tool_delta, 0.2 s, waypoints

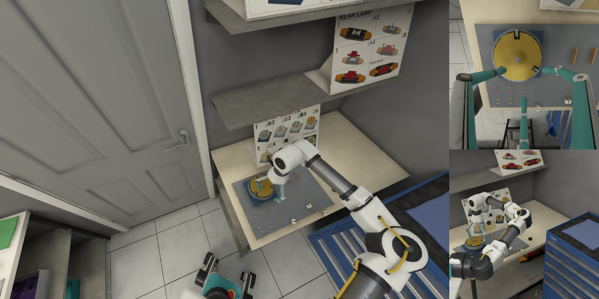R 221 808 325, 1 100 1, 99 -1 -15, 91, tips 0 -52 199, 46 26 199, -44 25 199. Base. Camera 920, 0 82 57, 100 0 0

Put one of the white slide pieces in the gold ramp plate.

R456547500501499499478t500512500i489494500m511494500 B500500500
